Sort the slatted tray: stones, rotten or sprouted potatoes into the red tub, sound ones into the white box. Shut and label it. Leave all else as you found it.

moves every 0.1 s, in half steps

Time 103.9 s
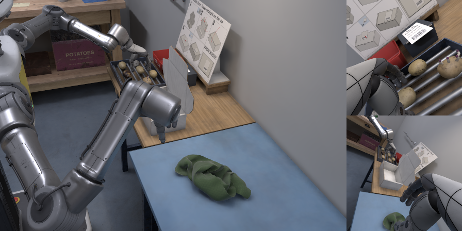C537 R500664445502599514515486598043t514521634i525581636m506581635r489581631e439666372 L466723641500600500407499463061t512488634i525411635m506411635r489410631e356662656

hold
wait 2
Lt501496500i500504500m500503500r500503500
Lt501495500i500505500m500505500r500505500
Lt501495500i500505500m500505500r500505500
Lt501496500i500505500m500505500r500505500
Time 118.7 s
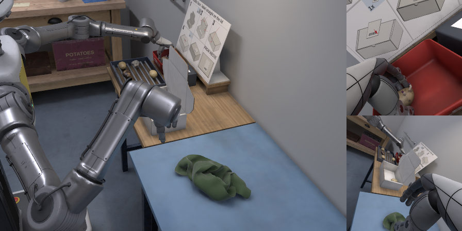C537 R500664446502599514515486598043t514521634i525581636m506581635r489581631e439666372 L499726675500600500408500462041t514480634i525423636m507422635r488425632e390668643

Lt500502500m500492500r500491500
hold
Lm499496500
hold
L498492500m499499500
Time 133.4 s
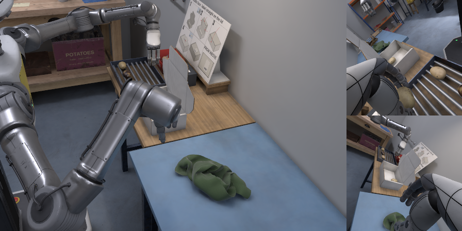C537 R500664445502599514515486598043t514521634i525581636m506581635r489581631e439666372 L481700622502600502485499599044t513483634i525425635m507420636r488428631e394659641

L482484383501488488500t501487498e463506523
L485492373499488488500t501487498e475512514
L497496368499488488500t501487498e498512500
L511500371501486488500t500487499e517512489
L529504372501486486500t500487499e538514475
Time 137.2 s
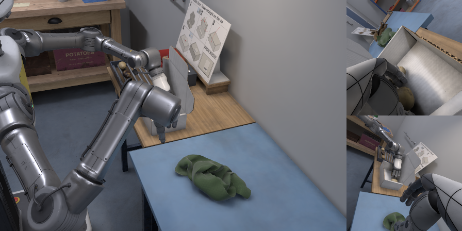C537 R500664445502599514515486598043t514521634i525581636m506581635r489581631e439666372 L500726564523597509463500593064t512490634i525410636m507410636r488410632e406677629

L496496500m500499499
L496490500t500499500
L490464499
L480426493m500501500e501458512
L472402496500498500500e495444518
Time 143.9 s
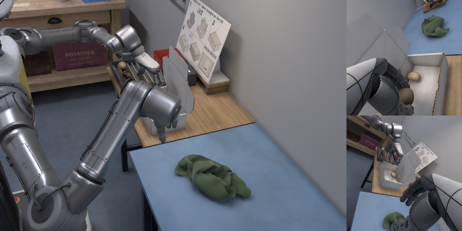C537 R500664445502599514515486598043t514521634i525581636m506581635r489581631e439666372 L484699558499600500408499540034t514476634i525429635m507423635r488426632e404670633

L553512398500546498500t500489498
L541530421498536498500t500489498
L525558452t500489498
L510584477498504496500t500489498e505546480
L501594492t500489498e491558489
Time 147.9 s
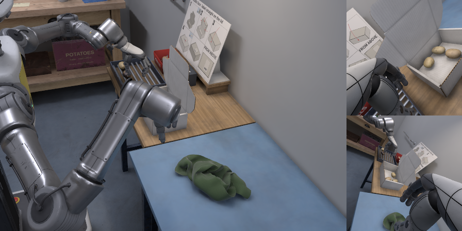C537 R500664445502599514515486598043t514521634i525581636m506581635r489581631e439666372 L464699594501600499401501489050t513482634i524416636m507416635r489416631e374669650

L446508624502436502500
L447514632502434502500
L452524622500446502500
L463538597500464502500
L474538564502482502500
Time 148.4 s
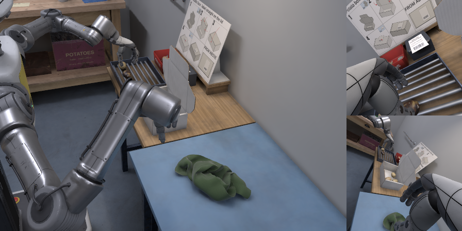C537 R500664446502599514515486598043t514521634i525581636m506581635r489581631e439666372 L452704624501600498418500443050t513482634i524416636m507416635r489416631e353667655

L488522529
L496506506502498500500
hold
hold
hold
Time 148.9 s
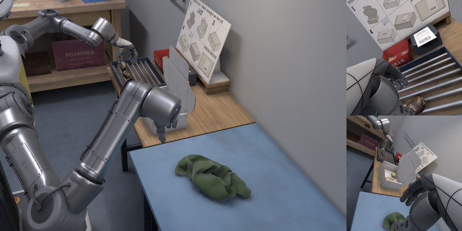C537 R500664445502599514515486598043t514521634i525581636m506581635r489581631e440666372 L451707628500600500420500440050t513482634i524416636m507416635r489416631e351668656

L498524500t500501500i501499500m500499500r500498500
L498548500t499505500i501495500m500495500r500495500e502522496
L498556500t499507500i500493500m500493500r500493500
L498548500
L496542500
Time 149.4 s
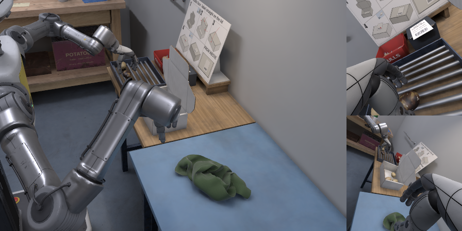C537 R500664446502599514515486598043t514521634i525581636m506581635r489581631e439666372 L451718628500600500420500440062t512488634i525410636m507410635r489410631e350673655

L498534500
L498522498
hold
hold
hold
Lt501495500i500502500m500504500r500504500
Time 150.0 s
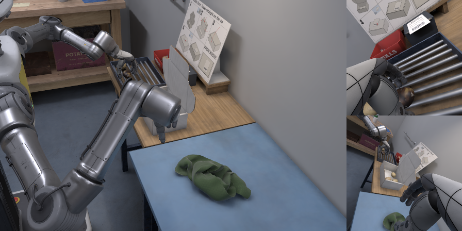C537 R500664446502599514515486598043t514521634i525581636m506581635r489581631e439666372 L450723628500600500420500440063t512489634i525409636m507409635r489409631e350676654

Lt501494500i500504500m500505500r500505500
Lt501494500m500505500r500505500
Lt501496500i500504500m500505500r500505500
Lt501496500i500505500m500505500r500505500
Li500505500m500505500r500505500
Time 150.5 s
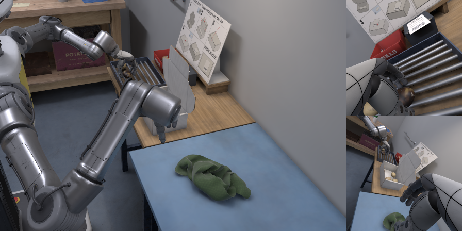C537 R500664446502599514515486598043t514521634i525581636m506581635r489581631e439666372 L451723628500600500420500440049t513481634i524415636m507417635r489417631e350676654

Lt501496500i500506500m500505500r500505500
Lt501496500i500506500m500505500r500505500
Lt501496500i500507500m500505500r500505500
Lt500501500i500507500m500500499r500505500
Li500507500r500505500
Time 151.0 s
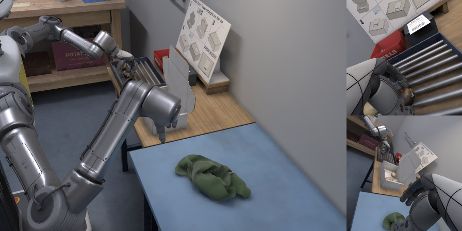C537 R500664446502599514515486598043t514521634i525581636m506581635r489581631e439666372 L451723628500600500420500440040t514479634i524425636m507421636r489424631e350676654

Li500507500r499500500
Li500507499r500499500
Lt501495499i500503499r500501500
Lt501490498i500504498m500502500r500501500
Lt501491499i500502499m500501500
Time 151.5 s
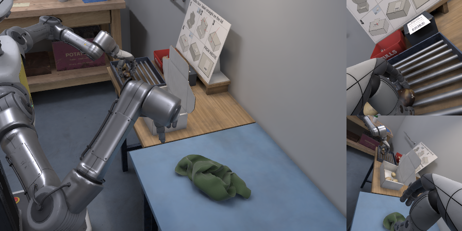C537 R500664446502599514515486598043t514521634i525581636m506581635r489581631e439666372 L450723628500600500420500440038t514479634i525429636m507421635r489425631e350676654

L498474502t500493499i499504499r500501500
L498428502t500493499i499505499m500501500
L507404508500504500500t500492499
L523410516502510498500t501491499i499506499r500502499
L549436537506520496500t500492499
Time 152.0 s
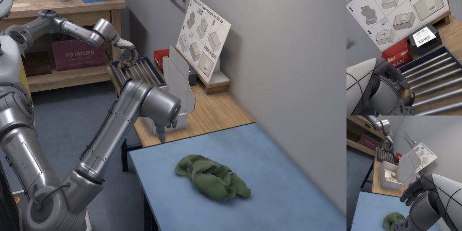C537 R500664445502599514515486598043t514521634i525581636m506581635r489581631e439666372 L453706630501600500418501443037t514479634i525429636m507421635r489425631e351667656

L576466557507536491500t500491499e524484498
L593488572509546489500t500491499r500501500e526500496
L602498577511550487500t501490499i500506498m500501500e536506494
L604500579513550485500t501489498i500507498m500502500
L606500581513550483500t501488498m500502499r500502500
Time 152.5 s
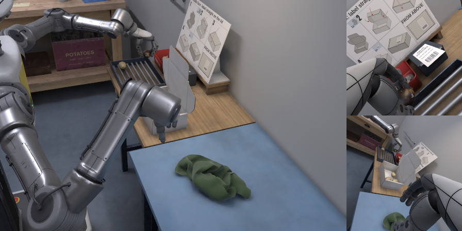C537 R500664446502599514515486598043t514521634i525581636m506581635r489581631e439666372 L478702648510599506403511480037t514478634i525429636m507422635r488425631e361666654

L602506577511548483500t501487498i499509498m500504499
L593516572511544485500t501487498
L574538557509532487500t501487498r500503499
L548566535t501486498
L527576518t501486498
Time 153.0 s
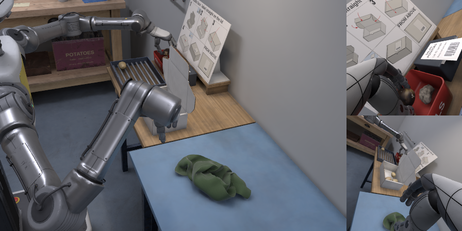C537 R500664446502599514515486598043t514521634i525581636m506581635r489581631e439666372 L501710665522597508403521514036t514479634i525430636m507423635r488426631e379669648

L515566509t501486498r500501500
L506542504t501486498
L500520500502500500500t501486498
Lt500490498i499506498m500501500
Lt500490498
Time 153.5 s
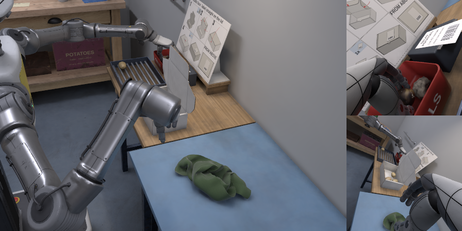C537 R500664445502599514515486598043t514521634i525581636m506581635r489581631e439666372 L503720666522597509403521514036t514479635i525430636m507423635r488426631e382674646

Lt500490498
Lt500490498
Lt500490498
Lt500490499
L498500498t500490499i499506499
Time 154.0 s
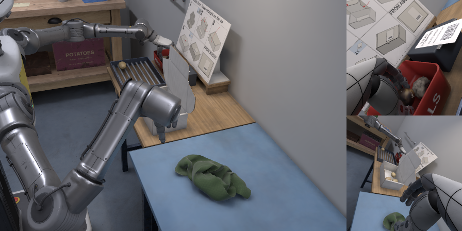C537 R500664446502599514515486598043t514521634i525581636m506581635r489581631e439666372 L503720666522597509403521514036t514479634i525430636m507422635r488426631e382675646

Lt500490499
Lt500489498
Lt500490498
Lt500492499i499505499
Lt500498500i500502500m500501500r500501500
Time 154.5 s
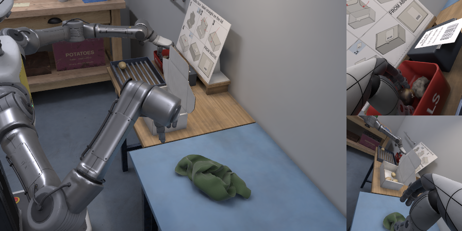C537 R500664446502599514515486598043t514521634i525581636m506581635r489581631e439666372 L503720666522597509403521514037t514479634i525430636m507422635r488426631e382675646

Lt500501500i500499500m500499500r500499500
hold
Lt500501500i500499500m500498500r500498500
Li500499500
Lt500503500i500497500m500497500r500497500
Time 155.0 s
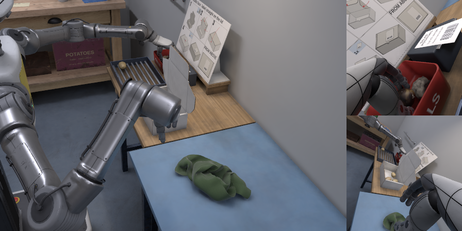C537 R500664446502599514515486598043t514521634i525581636m506581635r489581631e439666372 L503720666522597509403521514041t513481635i525428636m507420635r488424632e382675646

Lt499505500i500492500m500494500r500492500
Li500488499m500493500r500491500
Lt500502499i500490499m500496500
Lt500499499
Lm500501500
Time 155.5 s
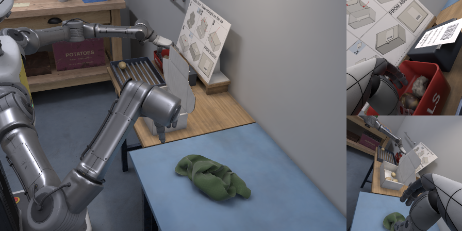C537 R500664446502599514515486598043t514521634i525581636m506581635r489581631e439666372 L503720666522597509403521514054t513484634i525415635m507414635r488414632e382675646

L496496500
L496492500t500499500
L494482498
L483448493
L467418490500498500500e467456522
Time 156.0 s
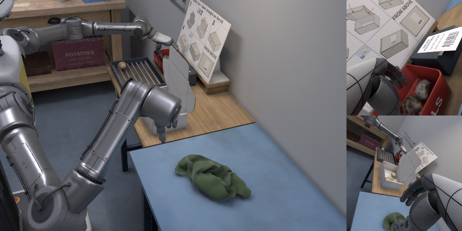C537 R500664446502599514515486598043t514521634i525581636m506581635r489581631e439666372 L501713665522597509403521514052t513483634i525415635m507415635r488414632e380673647

L439424484496488504500
L412448480493478509500
L394472477491472513500
L384486474489468513500
L380492472489466515500
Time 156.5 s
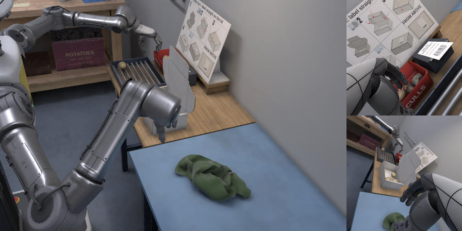C537 R500664446502599514515486598043t514521634i525581636m506581635r489581631e439666372 L476703658513599507401513489052t513483634i525415635m507415635r488414632e358663655

L378492472487466515500
L372494473487468515500
L370502473489470515500
L390520475493478513500
L421534481495488508500
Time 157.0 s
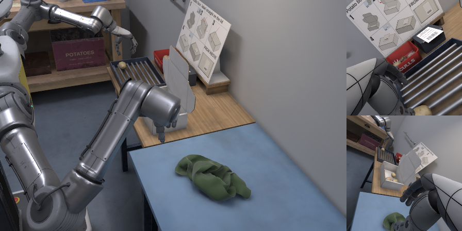C537 R500664445502599514515486598043t514521634i525581636m506581635r489581631e440666372 L445705651502600501407502464052t513483634i525415635m507415635r488414632e333653656

L457526491496494504500
L486510497
hold
hold
L496524500t500502500i500498500m500498500r500498500e508508499
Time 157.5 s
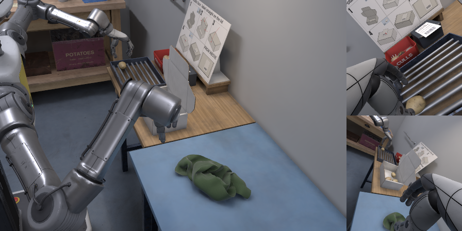C537 R500664446502599514515486598043t514521634i525581636m506581635r489581631e440666372 L442708650501600500407500463052t513483634i525415635m507415635r488414632e329651656

L498548500t499504500i500496500m500496500r500496500
L500554500
L498548500
L496544498
L498536498
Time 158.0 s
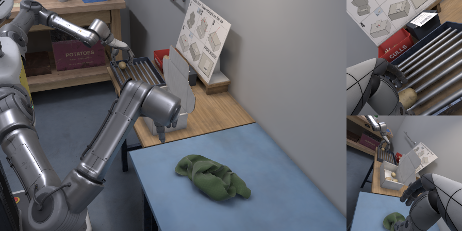C537 R500664446502599514515486598043t514521634i525581636m506581635r489581631e440666372 L441721650500600500407500463060t512487634i525411635m507411635r488411632e330658656

L498520500
hold
hold
L498498498
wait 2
Lt501496500i500504500m500504500r500503500
Lt501494500i500505500m500505500r500505500
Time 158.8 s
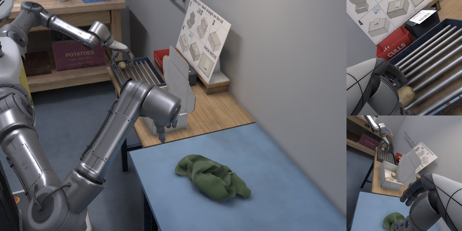C537 R500664446502599514515486598043t514521634i525581636m506581635r489581631e440666372 L441723650500600500407500463059t513486634i525412635m507412635r488411632e330659656

Li500505500m500505500
Lt501496500i500505500m500505500r500505500
Lt501497500i500505500m500505500r500505500
Lt500497500i500505500m500505500r500505500
Lt500497500i500505500m500505500r500505500
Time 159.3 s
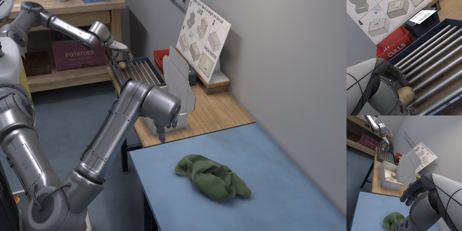C537 R500664446502599514515486598043t514521634i525581636m506581635r489581631e440666372 L441723650500600500407500463043t514479634i525420635m507420635r488419632e330659656

Lt500497500i500505500m500505500r500506500
Lt501497500i500505500m500505500r500506500
Lt501496500i500505500m499500500r500506500
Lt500501500i500505500r500506500
Li500505500m500500499r500501500
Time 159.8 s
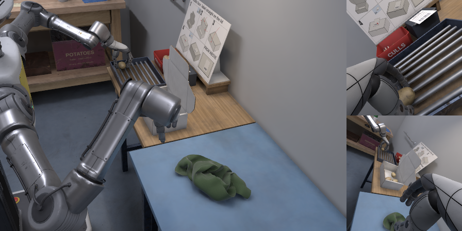C537 R500664446502599514515486598043t514521634i525581636m506581635r489581631e440666372 L441723650500600500407500463037t514478634i525428635m506422636r488427632e330659656

Lt500499500i499500500r500502499
Lt501492499i499501499m500502499r500502499
Lt501488499i499503499m500503500
Lt501490499r501501500
L498474500t501492499
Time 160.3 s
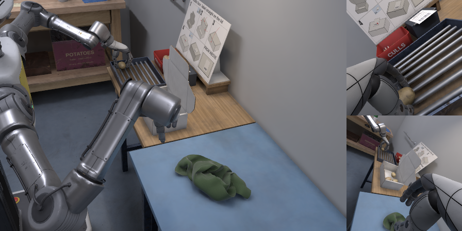C537 R500664446502599514515486598043t514521634i525581636m506581635r489581631e440666372 L441723650500600500407500463035t514476634i525428635m506423635r488427632e330659656

L498430500t500492499m500503499
L501400492t500492498r500503499
L506400478500502500500t500492498
L517422455502508500500t500490498i500505499
L529452426504518498500t500491499i500504499r500502500
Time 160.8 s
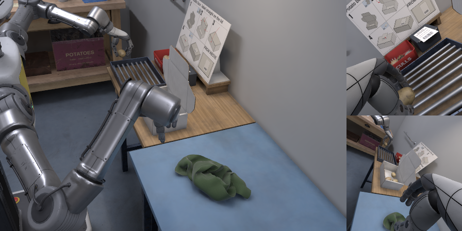C537 R500664445502599514515486598043t514521634i525581636m506581635r489581631e440666372 L443702645501600501406501465034t514477634i525429635m507424635r488427631e331650656

L539476399504526496500t500492499i500503499r500501500
L544488383504528496500t500491498i499504499r500502500
L548492376506528496500t500489498m500503499e594544498
L548494374506528496500t501488498i499505499r500503499e602542491
L548496374504528496500t500488498m500504499e605536485
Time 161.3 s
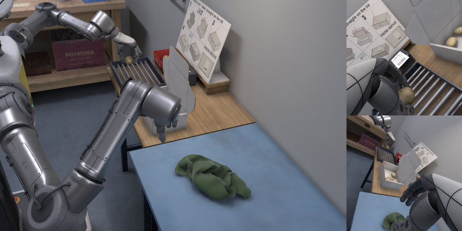C537 R500664446502599514515486598043t514521634i525581636m506581635r489581631e440666372 L456698615505600505401505489034t514476634i525429635m507424635r488427632e352660656

L548498374504528496500t500489498
L550496374506534494500t500489498
L550498376505540492500t500492499i500503499m500503499r500502500
L550502378507546491500t500492499
L550504378509552491500t500490498i500504499
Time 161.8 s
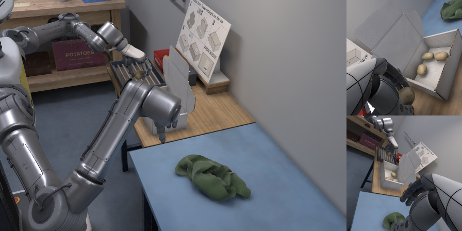C537 R500664445502599514515486598043t514521634i525581636m506581635r489581631e440666372 L471699581512599508403510524035t514477634i525429635m507424635r488427632e381669648

L550508384509556491500t500489498r501503499
L547514395509556489500t500488498i499505499
L541532419505544492500t500488498m500504499
L535558454502524494500t500488498e530536470
L529580484t500489498i500505499
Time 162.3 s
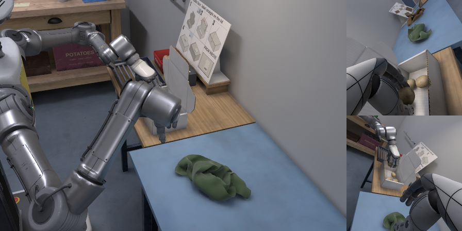C537 R500664445502599514515486598043t514521634i525581636m506581635r489581631e440666372 L484706557522597509422512561034t514476634i525429635m507424635r489427632e399674636

L524594504t500489498
L517588513t500488498
L511568511t500488498
L507540508t500488498
L502516504t500488498
